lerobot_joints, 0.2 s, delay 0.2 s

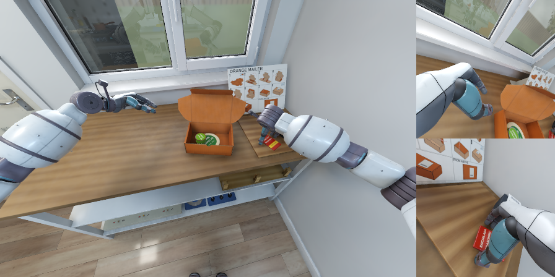R joints 67 51 -61 105 28 -99 99, 707 -340 31, 1 0 -100, 58 -82 1, 88, tips 21 4 153, 30 112 155, 6 112 154. L joints 49 58 -27 102 83 -47 57, 752 280 205, 8 -85 -52, -96 -20 19, 18, tips 21 -31 153, 23 -85 155, 8 -54 93. Torso joints 512. Base. Head 0 48. Camera 171 1 622, 67 0 -74, 0 -100 0
{"right_j1.pos": 66.6, "right_j2.pos": 50.7, "right_j3.pos": -61.1, "right_j4.pos": 105.4, "right_j5.pos": 27.6, "right_j6.pos": -98.6, "right_j7.pos": 99.2, "right_grip.pos": 74, "right_thumb_x.pos": 21.1, "right_thumb_y.pos": 3.7, "right_thumb_z.pos": 153.4, "right_index_x.pos": 30.1, "right_index_y.pos": 111.7, "right_index_z.pos": 154.6, "right_middle_x.pos": 5.9, "right_middle_y.pos": 112.0, "right_middle_z.pos": 154.2, "left_j1.pos": 49.2, "left_j2.pos": 57.9, "left_j3.pos": -27.4, "left_j4.pos": 101.7, "left_j5.pos": 83.2, "left_j6.pos": -46.7, "left_j7.pos": 56.9, "left_grip.pos": 16, "left_thumb_x.pos": 21.2, "left_thumb_y.pos": -30.7, "left_thumb_z.pos": 153.3, "left_index_x.pos": 22.8, "left_index_y.pos": -85.0, "left_index_z.pos": 154.6, "left_middle_x.pos": 8.4, "left_middle_y.pos": -54.2, "left_middle_z.pos": 92.9, "t1.pos": 512.2, "forward.pos": 0.0, "left.pos": 0.0, "turn_left.pos": 0.0, "pan.pos": 0.0, "tilt.pos": 48.1}

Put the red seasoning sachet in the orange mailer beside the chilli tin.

{"right_j1.pos": 66.5, "right_j2.pos": 50.7, "right_j3.pos": -61.3, "right_j4.pos": 105.2, "right_j5.pos": 27.5, "right_j6.pos": -98.3, "right_j7.pos": 99.2, "right_grip.pos": 52, "right_thumb_x.pos": 21.0, "right_thumb_y.pos": 16.2, "right_thumb_z.pos": 153.2, "right_index_x.pos": 30.0, "right_index_y.pos": 97.3, "right_index_z.pos": 154.6, "right_middle_x.pos": 5.9, "right_middle_y.pos": 97.7, "right_middle_z.pos": 154.1, "left_j1.pos": 49.5, "left_j2.pos": 57.8, "left_j3.pos": -27.5, "left_j4.pos": 101.6, "left_j5.pos": 83.1, "left_j6.pos": -46.8, "left_j7.pos": 57.0, "left_grip.pos": 15, "left_thumb_x.pos": 21.3, "left_thumb_y.pos": -30.4, "left_thumb_z.pos": 153.4, "left_index_x.pos": 22.2, "left_index_y.pos": -84.8, "left_index_z.pos": 154.6, "left_middle_x.pos": 8.8, "left_middle_y.pos": -54.3, "left_middle_z.pos": 92.8, "t1.pos": 511.7, "forward.pos": 0.0, "left.pos": 0.0, "turn_left.pos": 0.0, "pan.pos": 0.0, "tilt.pos": 48.1}
